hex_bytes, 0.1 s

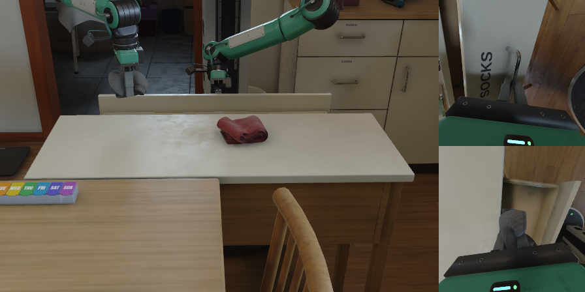R -242 521 1273, 0 100 0, -32 0 95, 18. L 3 679 1479, 5 69 -72, -3 72 69, 10. Base. Camera 1377, 0 48 88, 100 -1 0

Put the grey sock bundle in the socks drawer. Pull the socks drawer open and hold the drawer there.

72988A869800800800E9E800800800800800800FF3800800800
